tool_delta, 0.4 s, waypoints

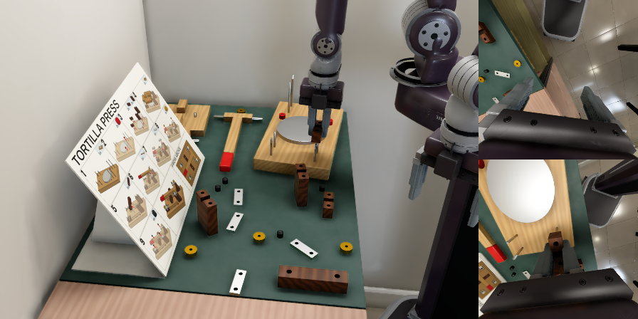R 185 625 1058, 0 100 0, 96 0 -27, 21. L 343 545 676, 0 100 0, 73 0 -68, 94. Base. Camera 1602, 0 56 83, 100 1 0

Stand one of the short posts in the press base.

R500500504500500500479 L500500500 B500500500
